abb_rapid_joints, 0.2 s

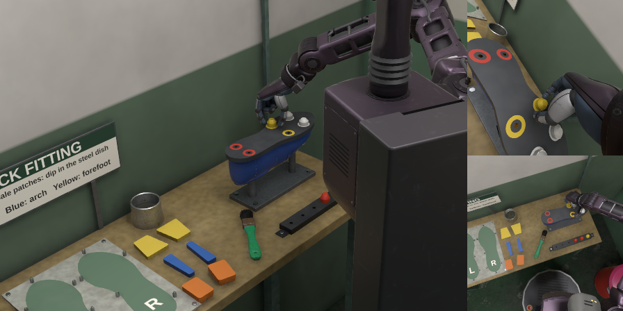R joints 103 27 -122 90 89 -30 21, 564 -15 161, 0 -1 -100, 69 72 -1, 18, tips 13 18 104, 13 61 105, 6 37 62, -8 33 54, -18 33 48. Torso joints 700. Base. Camera -838 569 959, 82 -28 -50, -35 -93 -5
MoveAbsJ [103.5,26.6,-121.6,90.1,89.5,-29.7,20.8], vmax, fine, tool0;
g_MoveTo 18.0;
Set_thumb [13.2,18.1,104.3];
Set_index [12.6,60.5,105.3];
Set_middle [5.5,36.9,61.5];
Set_ring [-8.3,33.4,54.5];
Set_little [-18.0,32.6,48.2];
Set_torso [700.0];
Set_base [0.0,0.0,0.0];

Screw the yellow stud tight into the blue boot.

MoveAbsJ [93.9,28.7,-107.2,80.9,109.4,-40.5,-22.5], vmax, fine, tool0;
g_MoveTo 18.1;
Set_thumb [13.2,18.4,104.3];
Set_index [12.8,60.0,105.4];
Set_middle [5.5,37.0,61.7];
Set_ring [-8.8,33.4,55.1];
Set_little [-17.9,32.6,49.4];
